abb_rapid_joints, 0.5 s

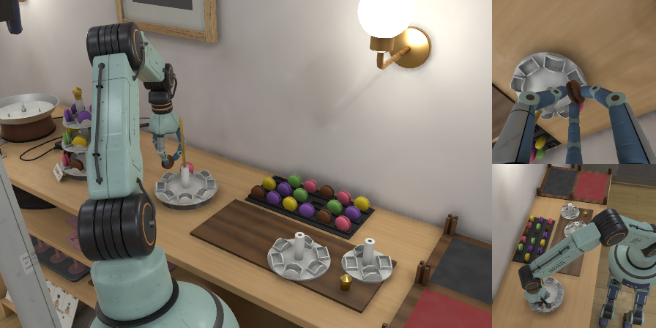R joints 55 35 85 7 57 6, 307 -458 955, -3 0 -100, 44 -90 -2, 23, tips 0 -20 146, 17 10 147, -17 10 147. Torso joints 263. Base. Camera -681 469 1656, 53 -70 -48, -80 -59 -1
MoveAbsJ [54.6,34.5,85.1,6.5,56.7,5.7], vmax, fine, tool0;
g_MoveTo 23.2;
Set_thumb [0.0,-19.8,146.4];
Set_index [16.9,10.0,146.7];
Set_middle [-16.7,9.9,146.7];
Set_torso [262.8];
Set_base [0.0,0.0,0.0];

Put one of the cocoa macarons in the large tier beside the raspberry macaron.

MoveAbsJ [54.5,37.2,86.5,7.4,52.6,5.9], vmax, fine, tool0;
g_MoveTo 8.7;
Set_thumb [0.0,-17.6,145.6];
Set_index [12.6,8.1,145.2];
Set_middle [-12.9,8.1,145.3];
